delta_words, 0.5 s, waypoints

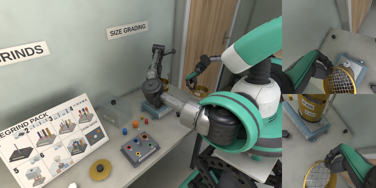R 342 607 929, 24 96 -17, -79 29 54, 0, tips 14 40 124, 23 52 125, 6 55 125, -10 43 56, -22 42 51. L 93 506 914, 7 95 -32, 20 -32 -92, 0, tips 15 -38 124, 23 -52 125, 6 -53 125, -10 -43 56, -22 -42 51. Base. Camera 712, -3 56 83, 100 5 0

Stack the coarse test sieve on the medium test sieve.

R up 1 tipaway 0t504516494i498492497m499492497r500500500l500500500 L left 4 down 11 tipaway 0t503484494i498509496m500507497r500501500l500500500
